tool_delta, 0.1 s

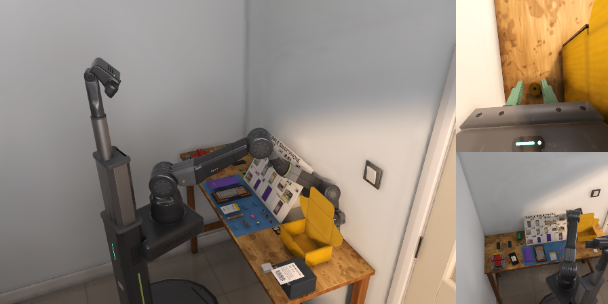R 441 1178 1302, 12 95 -28, -92 0 -39, 37. Base. Camera 1195, -1 49 87, 100 1 0

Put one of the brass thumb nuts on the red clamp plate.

R500500500500500500483
